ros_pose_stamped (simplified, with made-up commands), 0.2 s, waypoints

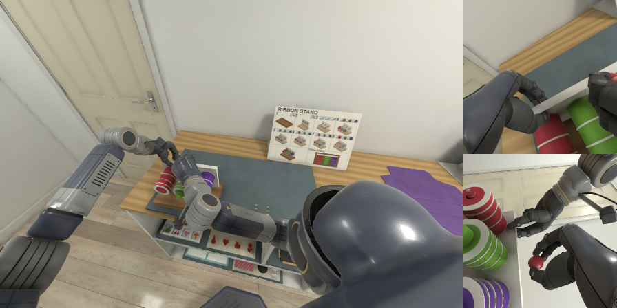R 513 -134 216, 66 -53 -54, 76 47 46, 18, tips 16 31 124, 23 65 125, 5 63 125, -10 43 56, -22 42 51. L 615 -86 171, -12 -13 -98, -72 70 0, 10, tips 15 -35 124, 24 -59 126, 7 -59 125, -10 -40 62, -21 -39 56. Base. Head -33 42. Camera 104 -46 633, 62 -40 -67, -54 -84 0
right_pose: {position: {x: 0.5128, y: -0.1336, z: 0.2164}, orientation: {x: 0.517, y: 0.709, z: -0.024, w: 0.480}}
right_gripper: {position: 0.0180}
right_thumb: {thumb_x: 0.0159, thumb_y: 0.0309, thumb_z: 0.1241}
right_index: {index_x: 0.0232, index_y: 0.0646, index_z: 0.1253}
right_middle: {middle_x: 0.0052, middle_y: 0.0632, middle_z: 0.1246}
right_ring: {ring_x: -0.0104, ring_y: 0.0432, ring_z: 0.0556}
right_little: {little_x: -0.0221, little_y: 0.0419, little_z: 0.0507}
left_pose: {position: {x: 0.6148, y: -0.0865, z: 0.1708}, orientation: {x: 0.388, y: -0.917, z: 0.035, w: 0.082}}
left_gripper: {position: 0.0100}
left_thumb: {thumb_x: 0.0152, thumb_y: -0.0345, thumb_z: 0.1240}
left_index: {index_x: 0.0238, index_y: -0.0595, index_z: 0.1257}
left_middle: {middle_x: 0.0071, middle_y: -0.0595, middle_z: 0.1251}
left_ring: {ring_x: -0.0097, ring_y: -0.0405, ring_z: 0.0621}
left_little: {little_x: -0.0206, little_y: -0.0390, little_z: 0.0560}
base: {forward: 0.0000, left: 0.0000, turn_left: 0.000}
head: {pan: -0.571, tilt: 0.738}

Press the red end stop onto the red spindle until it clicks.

right_pose: {position: {x: 0.4879, y: -0.0891, z: 0.2065}, orientation: {x: 0.483, y: 0.692, z: -0.081, w: 0.531}}
right_gripper: {position: 0.0031}
right_thumb: {thumb_x: 0.0159, thumb_y: 0.0489, thumb_z: 0.1181}
right_index: {index_x: 0.0219, index_y: 0.0555, index_z: 0.1225}
right_middle: {middle_x: 0.0062, middle_y: 0.0552, middle_z: 0.1216}
right_ring: {ring_x: -0.0107, ring_y: 0.0435, ring_z: 0.0554}
right_little: {little_x: -0.0217, little_y: 0.0419, little_z: 0.0506}
left_pose: {position: {x: 0.6143, y: -0.0864, z: 0.1708}, orientation: {x: 0.387, y: -0.918, z: 0.034, w: 0.082}}
left_gripper: {position: 0.0000}
left_thumb: {thumb_x: 0.0190, thumb_y: -0.0643, thumb_z: 0.1101}
left_index: {index_x: 0.0206, index_y: -0.0418, index_z: 0.1187}
left_middle: {middle_x: 0.0055, middle_y: -0.0446, middle_z: 0.1174}
left_ring: {ring_x: -0.0097, ring_y: -0.0405, ring_z: 0.0594}
left_little: {little_x: -0.0202, little_y: -0.0390, little_z: 0.0538}
